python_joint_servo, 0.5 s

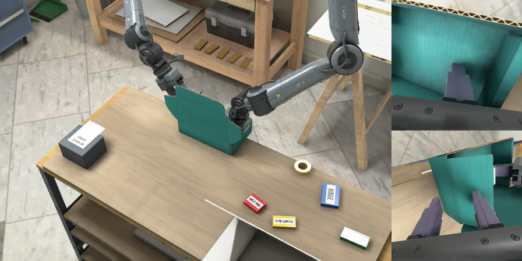R joints 17 49 -65 94 -39 -4 102, 292 -132 112, -1 64 -77, -2 77 64, 51. L joints 12 26 -59 81 -40 -38 98, 293 60 33, 2 -31 -95, -4 95 -31, 0. Torso joints 756. Base. Camera 1332 778 1380, -53 -45 -72, -59 80 -6
right.servo_j([0.294, 0.849, -1.137, 1.644, -0.673, -0.067, 1.787])
right.gripper.move(0.051)
left.servo_j([0.205, 0.446, -1.026, 1.413, -0.703, -0.670, 1.711])
left.gripper.move(0.000)
torso.move(0.756)
base.move(0.000, 0.000, 0.000)

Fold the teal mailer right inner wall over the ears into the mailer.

right.servo_j([0.320, 0.743, -1.174, 1.626, -0.693, -0.269, 1.822])
right.gripper.move(0.048)
left.servo_j([0.206, 0.434, -1.037, 1.380, -0.674, -0.661, 1.691])
left.gripper.move(0.004)
torso.move(0.755)
